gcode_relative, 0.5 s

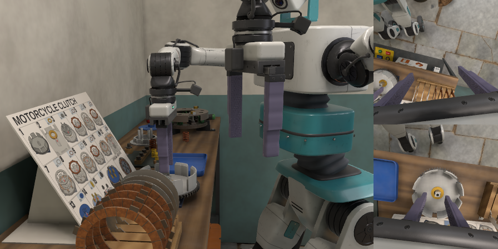R 469 29 909, -1 0 -100, 39 92 0, 52. L 383 350 1044, 0 0 -100, 0 100 0, 128. Base. Camera 657 900 1196, -27 -94 -20, -96 28 -2

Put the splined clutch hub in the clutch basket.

T1 G91 G1 X-6.2 Y-116.0 Z26.5 A-0.4 B-0.1 C-11.0 S87.7
